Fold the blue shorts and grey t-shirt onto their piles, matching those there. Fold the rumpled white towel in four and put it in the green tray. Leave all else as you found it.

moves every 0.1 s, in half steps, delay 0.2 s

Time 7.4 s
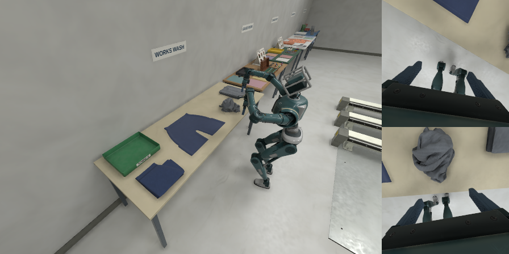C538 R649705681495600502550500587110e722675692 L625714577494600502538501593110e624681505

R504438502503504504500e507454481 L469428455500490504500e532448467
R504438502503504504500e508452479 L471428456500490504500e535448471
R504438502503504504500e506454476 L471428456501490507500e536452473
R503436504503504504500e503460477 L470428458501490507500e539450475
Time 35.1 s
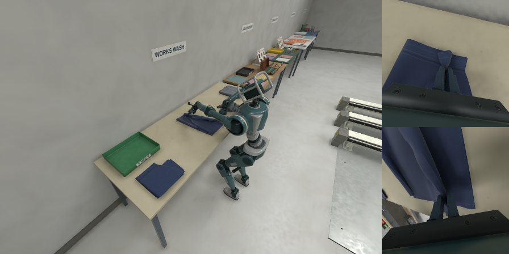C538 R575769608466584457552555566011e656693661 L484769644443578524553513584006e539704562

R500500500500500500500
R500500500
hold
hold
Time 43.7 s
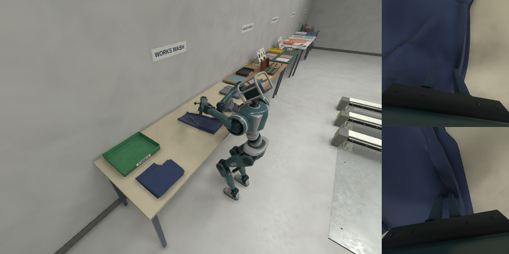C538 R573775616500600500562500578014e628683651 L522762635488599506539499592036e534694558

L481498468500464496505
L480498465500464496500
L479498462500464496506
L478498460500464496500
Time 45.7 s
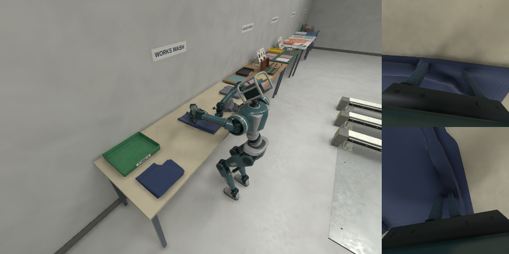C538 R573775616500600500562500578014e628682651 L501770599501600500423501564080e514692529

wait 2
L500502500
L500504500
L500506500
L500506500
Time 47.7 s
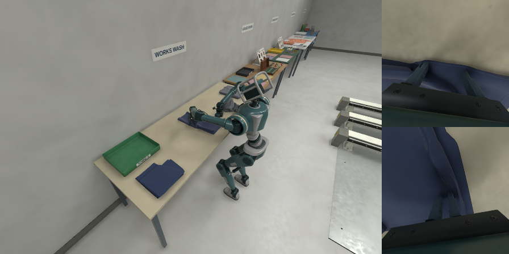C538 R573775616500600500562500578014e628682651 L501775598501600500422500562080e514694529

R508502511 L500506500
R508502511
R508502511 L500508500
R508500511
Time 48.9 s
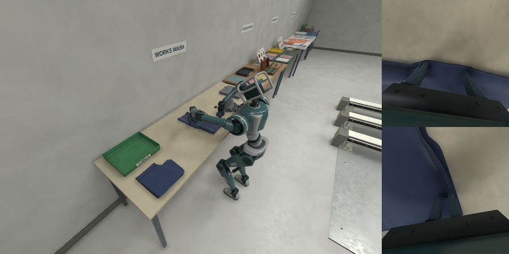C538 R578774622500600500562500578014e635682654 L501775598500600501422500562080e514694529

R506502510
hold
hold
hold
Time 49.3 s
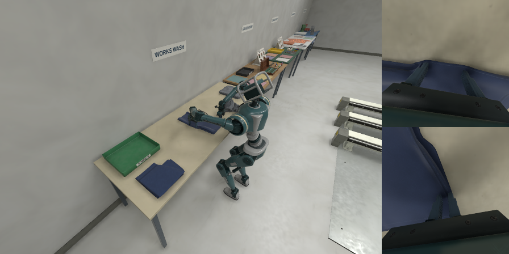C538 R579775624500600500562500578015e637682655 L501775598500600501422500562080e514694529

hold
R496468503500514500506 L503476499497500501503
R493438505501528498512 L505448498497500501506
R491436504500534500500 L507444499
R491458504500534500507 L508460497
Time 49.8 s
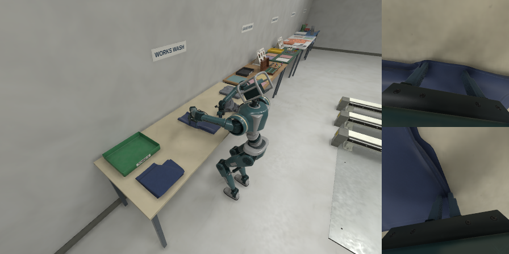C538 R579772625500600500565500576020e638681655 L501773598500600500422500562083e514693529

R487480507500534500500 L508478497
R485492508500536500506 L507488499
R485496508500536500500e488492492 L508494497
R485496508500534500506 L508494497
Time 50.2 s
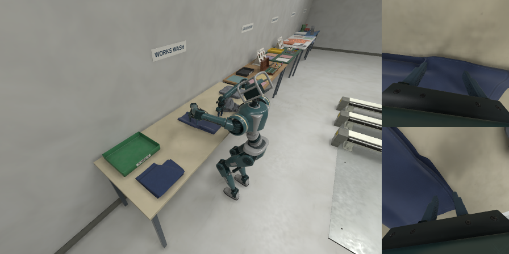C538 R577763626500600500582500558034e639676654 L503764597500600500422500562086e514689527

R482496509500534500500 L508494497
R479496510500536500506 L508494497
R477498511500536500500 L508496497
R477498511500536500506 L508496497
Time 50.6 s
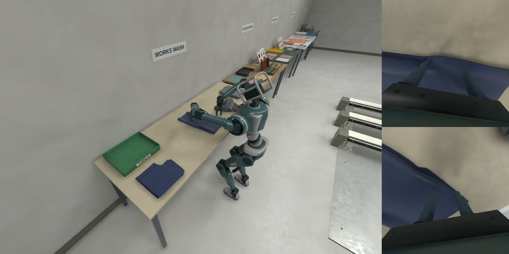C538 R573761628500600500595500531050e636675653 L505763597500600500422500562086e514687526

R477498511500536500500 L510496498
R474498511502536501507 L510496498500500500503
R471498512502534501500 L510498498
R469500513500534500506 L508498497
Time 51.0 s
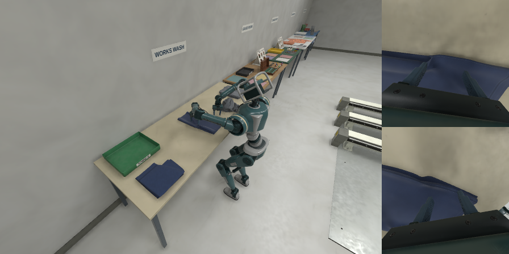C538 R569761630501600500600499508058e634676652 L506762596500600500422500562086e514687525

R469500513500536500500 L511498496
R466498514502536501506e473500486 L511498496
R466498514502536501500e472498484 L511498496
R463500515500534500506 L508498497
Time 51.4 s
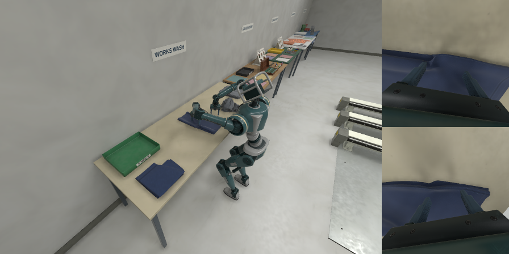C538 R563761633501600500598499482071e629677650 L508762596500600500422500562089e513686524

R461500516500534500500 L508500497
R461500516502536501507 L511500496
R458500517502536501500 L511500496
R461500516500532500500 L511500496
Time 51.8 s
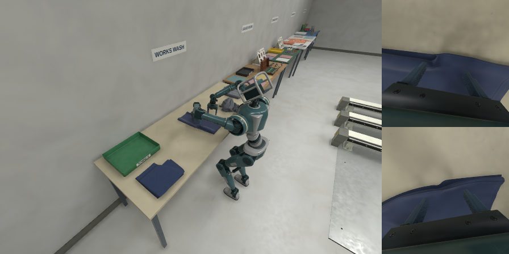C538 R554760636501600500589499454087e622678646 L511761595500600500422500562089e513685524

R473500509500520500500
hold
hold
hold
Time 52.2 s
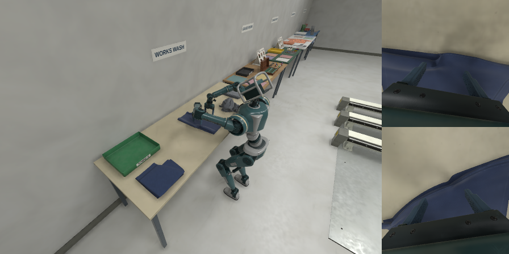C538 R547760639501600500579499438090e617680643 L512761595500600500422500562089e513685523

R500516500 L504514502
R501530498499500502500 L507528504
R502540496 L508538506
R502538496 L506536505
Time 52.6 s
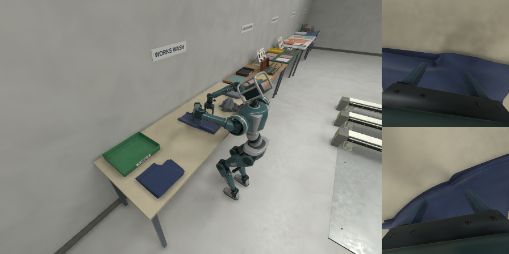C538 R547761639501600500579500438090e617681643 L512762595500600500422500562089e513685523

R503538495502500501500 L507536504e503510513
R502534496 L507534504
R502522496 L504520504
R499508497499500502500
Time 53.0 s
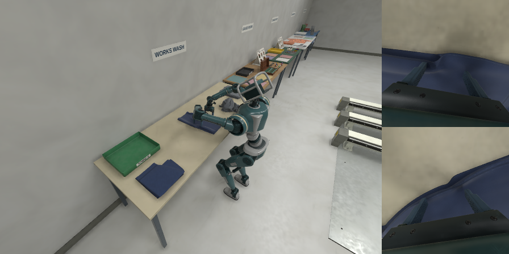C538 R547770638500600500579500438090e616685643 L514770596500600499422501562089e514689526

hold
R500500500
L501502498
R500504500 L501504498
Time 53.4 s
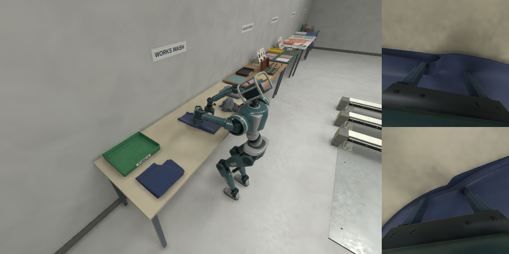C538 R548773637499600500579501438090e616686644 L515772596500600500422500562089e514690527

R500508500 L500508500
R500510500 L500510500
R500510500 L500510500
R500510500 L500508500
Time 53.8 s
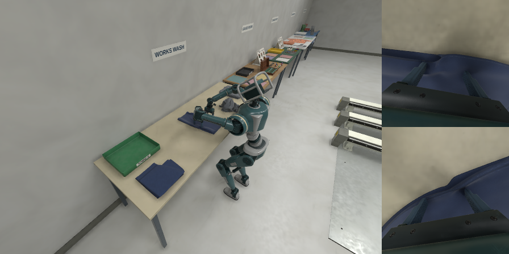C538 R548774637499600500579501438090e616687644 L515773596500600499422501562089e514690527

R500510500 L500508500
R500510500 L500510500
R500510500500500500492 L498512499500500500494
hold
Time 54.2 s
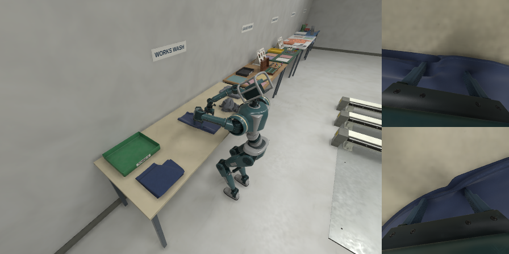C538 R548775637499600500579501438090e616688644 L515775596500600500422500562089e514691527

hold
hold
R499510502500500500493 L501510498498500499492
hold
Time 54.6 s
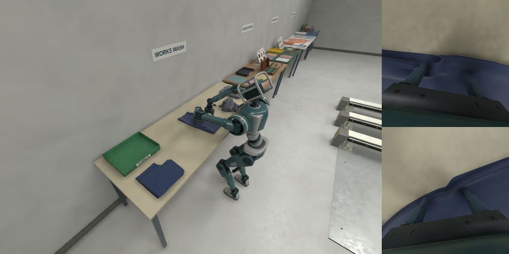C538 R548775637499600500579501438083e615688644 L515775596500600500422499562083e514691527

hold
hold
R502510501501500498492 L501510498498500499493
hold
hold
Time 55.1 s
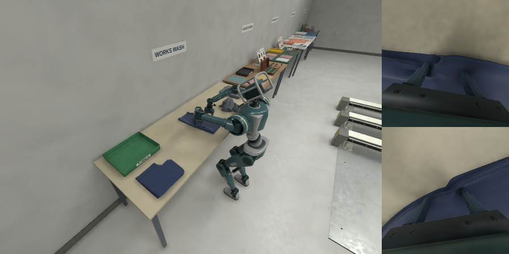C538 R547775637499600500579501438077e615688644 L515775596500600500421499562076e514691527

hold
R499512502500500500493 L498512499498500499493
hold
R502510501 L501510498
